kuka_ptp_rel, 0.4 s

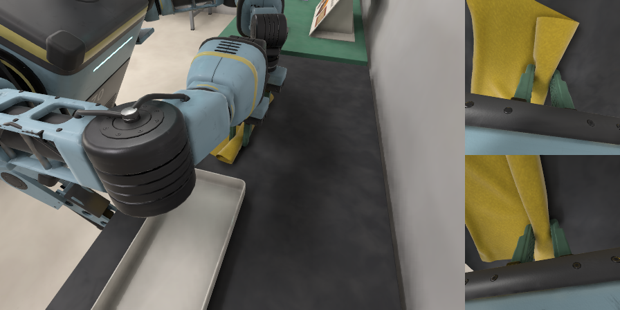R joints 129 18 -95 102 -83 85 6, 459 -27 17, -2 0 -100, 98 -22 -2, 24. L joints 129 31 -97 104 96 -86 -30, 493 115 17, -2 0 -100, 98 -22 -2, 24. Torso joints 331. Camera 522 -499 444, -11 69 -71, 98 17 1

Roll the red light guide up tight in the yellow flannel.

R: PTP_REL {A1 0.03, A2 -0.13, A3 -0.06, A4 0.02, A5 -0.44, A6 0.01, A7 -0.14}
R: GRIP(42.3)
L: PTP_REL {A1 -0.06, A2 0.12, A3 0.00, A4 0.15, A5 -0.40, A6 0.26, A7 0.07}
L: GRIP(42.3)
